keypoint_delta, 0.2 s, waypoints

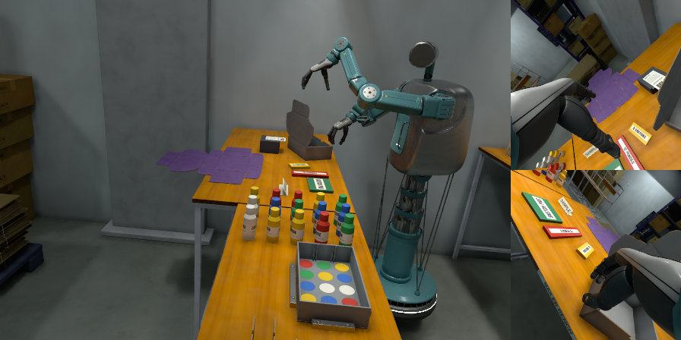R 472 541 1994, -10 99 -3, -94 -11 -31, 33, tips 15 23 124, 21 71 125, 4 71 125. L 309 243 1890, 0 100 0, 100 0 -9, 96, tips 15 12 123, 21 -106 124, 4 -106 125. Base. Camera 658, 2 34 94, 100 -6 0

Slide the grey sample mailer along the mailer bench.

R500500500504501501495500498t500501500i500500500m500500500 L500500500 B517450500
